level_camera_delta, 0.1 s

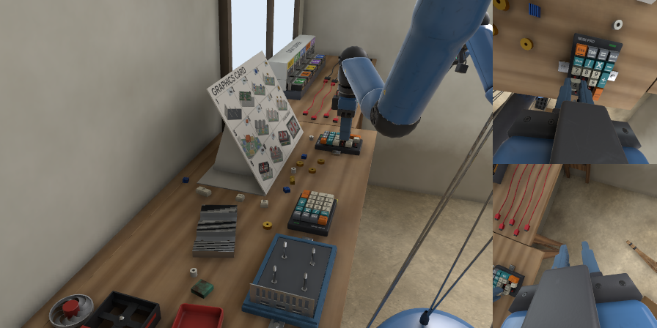R 599 372 1317, -10 82 56, 98 0 18, 28. L 296 507 1153, 0 100 0, 33 0 94, 17. Base. Camera 564, 0 47 88, 100 0 0

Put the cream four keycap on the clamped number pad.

R500500500 L498506500500500500495 B500500500
